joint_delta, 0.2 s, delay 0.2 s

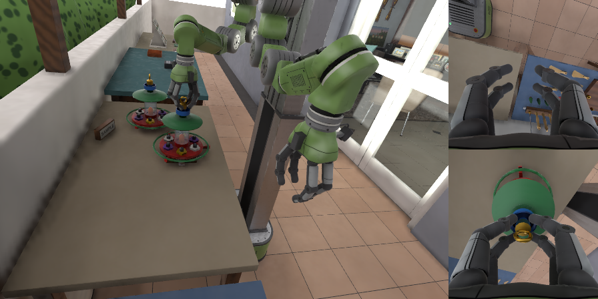R joints -51 -18 86 38 130 135 -24, 344 132 232, 0 0 -100, -91 -42 0, 18, tips 19 -17 147, 18 17 146, -18 17 147, -18 -17 146. L joints 83 -3 79 37 60 -148 -101, 134 655 283, 0 0 -100, -21 98 0, 36, tips 18 26 147, 18 -26 147, -18 -26 147, -18 26 147. Torso joints 838. Base. Camera 404 1004 611, -23 -81 -54, -97 19 13

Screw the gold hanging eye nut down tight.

R500490549442521469019500t500500500i500500500m500500500r500500500 L500501505496503496503500t500500500i500500500m500500500r500500500 T498 B500500500
